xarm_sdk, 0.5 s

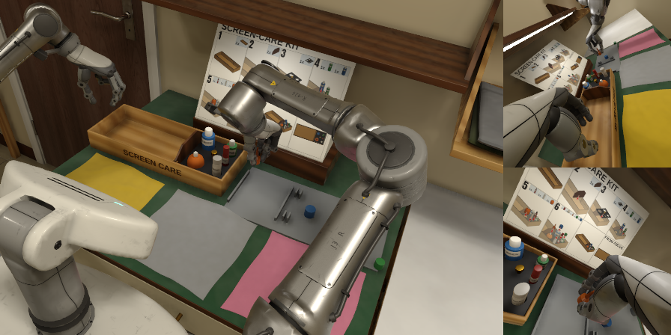R 649 -34 147, -1 -1 -100, 97 -26 0, 11, tips 16 34 134, 26 61 136, 7 61 135, -11 46 61. L 621 411 190, -1 0 -100, -50 86 0, 35, tips 14 -25 134, 25 -76 135, 7 -76 135, -11 -43 71. Base. Camera -114 -281 800, 72 24 -65, 39 -92 9
right.set_servo_cartesian([649.0, -33.8, 146.9, -179.7, 0.4, 74.8])
right.set_gripper_position(88)
right.move_thumb(15.8, 34.0, 134.2)
right.move_index(25.9, 61.0, 135.9)
right.move_middle(7.2, 60.8, 135.2)
right.move_ring(-10.8, 46.2, 61.1)
left.set_servo_cartesian([621.0, 411.1, 189.5, 180.0, -0.4, -149.8])
left.set_gripper_position(287)
left.move_thumb(14.4, -25.1, 134.4)
left.move_index(25.4, -76.4, 135.5)
left.move_middle(6.9, -76.4, 135.4)
left.move_ring(-10.7, -43.5, 71.3)
base.move(0.0, 0.0, 0.0)

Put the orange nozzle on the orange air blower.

right.set_servo_cartesian([652.7, 52.2, 146.1, -179.9, 0.2, 74.9])
right.set_gripper_position(0)
right.move_thumb(16.8, 43.0, 131.2)
right.move_index(24.8, 56.0, 134.5)
right.move_middle(7.0, 57.7, 133.9)
right.move_ring(-10.7, 45.3, 61.6)
left.set_servo_cartesian([621.0, 411.1, 189.6, 180.0, -0.4, -149.8])
left.set_gripper_position(288)
left.move_thumb(14.1, -24.9, 134.4)
left.move_index(25.6, -76.2, 135.5)
left.move_middle(7.1, -76.4, 135.5)
left.move_ring(-10.7, -43.5, 71.4)
base.move(-0.1, -0.1, 0.0)
